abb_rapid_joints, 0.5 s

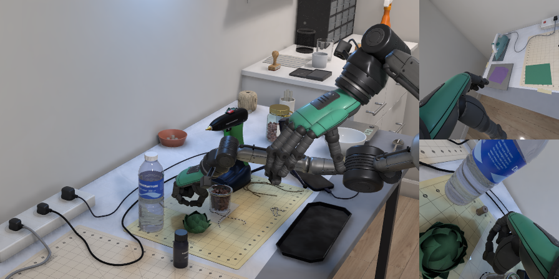R joints 34 51 3 60 23 -59 13, 524 -693 23, -11 -20 -97, 80 -59 3, 0, tips 17 39 106, 19 53 107, 7 44 68, -10 42 61, -21 40 55. L joints 128 11 -79 88 -100 98 -105, 493 -71 412, 0 0 -100, -100 0 0, 96, tips 15 12 123, 21 -106 124, 4 -106 125, -13 -107 122, -28 -104 102. Torso joints 194. Camera 896 776 831, -26 -89 -38, -96 26 3
T_ROB_R: MoveAbsJ [33.9,50.8,2.7,59.9,23.3,-59.2,12.6], vmax, fine, tool0;
T_ROB_R: g_MoveTo 0.0;
T_ROB_R: Set_thumb [17.0,39.2,105.7];
T_ROB_R: Set_index [19.1,52.6,107.2];
T_ROB_R: Set_middle [6.6,43.6,68.5];
T_ROB_R: Set_ring [-9.8,41.5,61.2];
T_ROB_R: Set_little [-21.4,39.9,55.2];
T_ROB_L: MoveAbsJ [127.8,11.3,-79.4,87.6,-100.1,98.1,-105.4], vmax, fine, tool0;
T_ROB_L: g_MoveTo 96.0;
T_ROB_L: Set_thumb [15.0,12.0,123.1];
T_ROB_L: Set_index [21.1,-105.7,124.2];
T_ROB_L: Set_middle [4.0,-106.2,125.3];
T_ROB_L: Set_ring [-12.6,-106.9,121.5];
T_ROB_L: Set_little [-28.2,-104.4,102.2];
Set_torso [194.0];

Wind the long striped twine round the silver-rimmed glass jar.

T_ROB_R: MoveAbsJ [15.1,55.4,21.1,85.1,30.8,-74.6,19.6], vmax, fine, tool0;
T_ROB_R: g_MoveTo 8.4;
T_ROB_R: Set_thumb [17.0,30.2,106.7];
T_ROB_R: Set_index [17.1,63.6,108.2];
T_ROB_R: Set_middle [6.6,43.6,71.6];
T_ROB_R: Set_ring [-9.8,40.5,65.2];
T_ROB_R: Set_little [-20.9,39.3,59.1];
